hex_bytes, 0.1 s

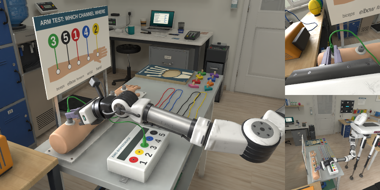R -239 406 719, -85 36 38, 41 0 91, 11. Base. Camera 540, 0 42 91, 100 0 0

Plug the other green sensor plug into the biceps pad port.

8408007E4800800800FFF800800800
